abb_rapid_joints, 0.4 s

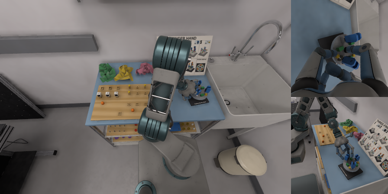R joints -46 65 20 138 33 -8 114, 467 -180 89, 23 -66 -71, -78 -57 27, 0, tips 0 -22 158, 41 0 158, 0 -24 98, -41 0 157. Torso joints 591. Base. Head -2 57. Camera 10 161 731, 55 -2 -83, -3 -100 0
MoveAbsJ [-45.8,65.5,20.2,137.9,33.4,-8.3,113.7], vmax, fine, tool0;
g_MoveTo 0.0;
Set_thumb [0.0,-21.9,157.8];
Set_index [40.8,0.0,157.5];
Set_middle [0.0,-23.5,98.5];
Set_ring [-40.9,0.0,157.4];
Set_torso [591.3];
Set_base [0.0,0.0,0.0];
Set_head [-1.9,56.6];

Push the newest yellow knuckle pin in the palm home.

MoveAbsJ [-48.2,71.3,20.1,137.2,31.6,-9.3,110.5], vmax, fine, tool0;
g_MoveTo 0.5;
Set_thumb [0.0,-21.8,157.8];
Set_index [40.4,0.0,157.6];
Set_middle [0.0,-23.5,99.2];
Set_ring [-41.2,0.0,157.4];
Set_base [0.1,0.0,0.0];
Set_head [-2.0,56.5];
